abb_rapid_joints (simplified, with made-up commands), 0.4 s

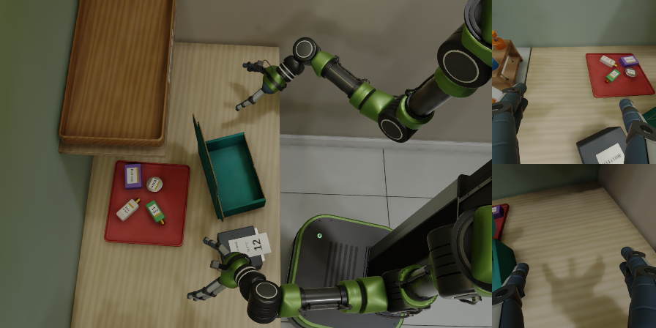R joints 34 0 87 59 -82 31, 560 -359 972, 74 0 -67, 0 -100 0, 126, tips 0 -75 146, 12 74 147, -12 74 147. L joints 16 -8 109 54 -74 52, 559 241 1051, 74 0 -67, 0 -100 0, 126, tips 0 75 145, 12 -74 147, -12 -74 147. Torso joints 813. Base. Camera 476 489 2468, 2 -37 -93, -98 -20 6
T_ROB_R: MoveAbsJ [33.6,0.1,86.6,59.2,-81.7,31.2], v10, fine, tool0;
T_ROB_R: g_MoveTo 126.1;
T_ROB_R: Set_thumb [0.0,-74.9,145.6];
T_ROB_R: Set_index [11.5,73.6,146.7];
T_ROB_R: Set_middle [-11.5,73.6,146.7];
T_ROB_L: MoveAbsJ [16.3,-8.5,108.5,53.9,-74.4,52.4], v10, fine, tool0;
T_ROB_L: g_MoveTo 126.1;
T_ROB_L: Set_thumb [0.0,75.2,145.4];
T_ROB_L: Set_index [11.5,-74.1,146.5];
T_ROB_L: Set_middle [-11.5,-74.1,146.5];
Set_torso [812.6];
Set_base [0.0,0.0,0.0];

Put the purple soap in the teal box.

T_ROB_R: MoveAbsJ [33.8,0.2,86.4,59.3,-81.8,31.1], v150, fine, tool0;
T_ROB_L: MoveAbsJ [16.1,-8.5,108.6,53.8,-74.3,52.5], v150, fine, tool0;
Set_base [12.7,90.8,-7.3];
